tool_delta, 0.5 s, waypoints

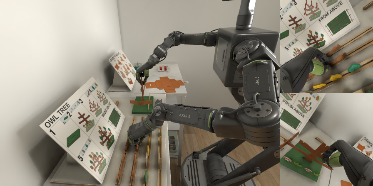R -9 394 944, -5 100 0, -99 -5 10, 0, tips 15 40 124, 23 53 126, 6 53 125, -10 40 63, -21 39 57. L -45 521 548, -5 100 8, 99 6 -12, 0, tips 15 -40 124, 24 -53 125, 6 -53 125, -10 -40 63, -21 -39 57. Base. Camera 554, -3 44 90, 100 7 0

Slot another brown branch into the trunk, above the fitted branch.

R500500499500500501500t502519492i497489495m499492496r500500495l500500497 L502499476499499500501t502482492i498509497m500510495r500500496l500500497 B499500500
